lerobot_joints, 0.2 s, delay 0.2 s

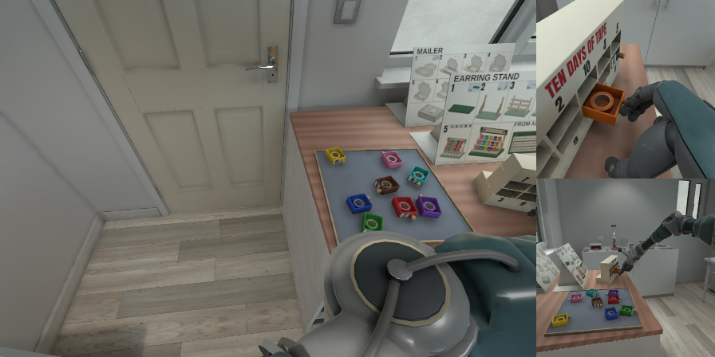R joints 78 138 -132 64 -121 25 -47, -249 -810 885, 20 -46 -87, -92 -40 0, 55, tips 15 12 124, 23 81 125, 7 82 126, -10 40 66, -21 39 60. Torso joints 701. Base. Head -50 48. Camera 98 -67 1422, 43 -51 -74, -77 -64 0
{"j1.pos": 78.2, "j2.pos": 137.9, "j3.pos": -132.3, "j4.pos": 64.4, "j5.pos": -121.2, "j6.pos": 24.9, "j7.pos": -46.8, "grip.pos": 57, "thumb_x.pos": 14.7, "thumb_y.pos": 11.6, "thumb_z.pos": 124.0, "index_x.pos": 22.6, "index_y.pos": 81.3, "index_z.pos": 125.0, "middle_x.pos": 6.8, "middle_y.pos": 81.8, "middle_z.pos": 125.7, "ring_x.pos": -9.6, "ring_y.pos": 40.0, "ring_z.pos": 65.6, "little_x.pos": -21.4, "little_y.pos": 39.4, "little_z.pos": 59.5, "t1.pos": 701.4, "forward.pos": 0.0, "left.pos": 0.0, "turn_left.pos": 0.0, "pan.pos": -50.0, "tilt.pos": 47.7}

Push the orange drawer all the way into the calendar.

{"j1.pos": 78.4, "j2.pos": 136.6, "j3.pos": -132.8, "j4.pos": 62.7, "j5.pos": -118.8, "j6.pos": 24.2, "j7.pos": -48.8, "grip.pos": 58, "thumb_x.pos": 14.9, "thumb_y.pos": 11.7, "thumb_z.pos": 124.0, "index_x.pos": 24.8, "index_y.pos": 81.8, "index_z.pos": 125.9, "middle_x.pos": 6.8, "middle_y.pos": 81.7, "middle_z.pos": 125.7, "ring_x.pos": -9.6, "ring_y.pos": 39.5, "ring_z.pos": 65.7, "little_x.pos": -20.9, "little_y.pos": 39.6, "little_z.pos": 58.7, "t1.pos": 701.4, "forward.pos": 0.0, "left.pos": 0.1, "turn_left.pos": 0.0, "pan.pos": -49.9, "tilt.pos": 47.7}
